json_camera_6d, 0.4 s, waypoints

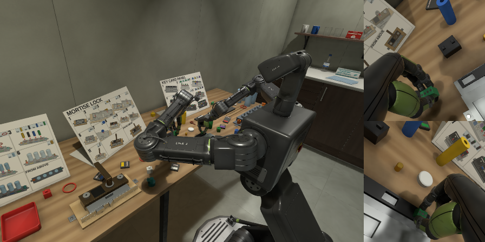R 133 66 1247, -2 87 49, -70 -37 62, 2, tips 16 35 124, 17 58 124, 7 45 63, -10 43 56, -22 41 51. L -33 51 1037, 8 93 37, 69 21 -69, 9, tips 15 -34 124, 24 -57 125, 6 -58 125, -10 -43 56, -22 -41 51. Base. Camera 703, 7 -86 -50
{"right": {"position": [0.133, 0.066, 1.247], "rotation": [-0.717, 0.329, -0.614, -0.697, -0.367, 0.616], "gripper": 0.002, "thumb": [0.016, 0.035, 0.124], "index": [0.017, 0.058, 0.124], "middle": [0.007, 0.045, 0.063], "ring": [-0.010, 0.043, 0.056], "little": [-0.022, 0.041, 0.051]}, "left": {"position": [-0.033, 0.051, 1.037], "rotation": [0.716, -0.312, 0.624, 0.693, 0.211, -0.690], "gripper": 0.009, "thumb": [0.015, -0.034, 0.124], "index": [0.024, -0.057, 0.125], "middle": [0.006, -0.058, 0.125], "ring": [-0.010, -0.043, 0.056], "little": [-0.022, -0.041, 0.051]}, "base": [0.000, 0.000, 0.000]}

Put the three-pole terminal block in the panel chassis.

{"right": {"position": [0.133, 0.066, 1.247], "rotation": [-0.717, 0.330, -0.615, -0.697, -0.364, 0.617], "gripper": 0.005, "thumb": [0.016, 0.033, 0.124], "index": [0.017, 0.060, 0.124], "middle": [0.007, 0.045, 0.063], "ring": [-0.011, 0.044, 0.055], "little": [-0.021, 0.041, 0.051]}, "left": {"position": [-0.032, 0.051, 1.037], "rotation": [0.716, -0.312, 0.624, 0.693, 0.211, -0.690], "gripper": 0.000, "thumb": [0.019, -0.054, 0.117], "index": [0.022, -0.046, 0.120], "middle": [0.005, -0.051, 0.122], "ring": [-0.011, -0.042, 0.056], "little": [-0.021, -0.041, 0.052]}, "base": [0.000, 0.000, 0.000]}
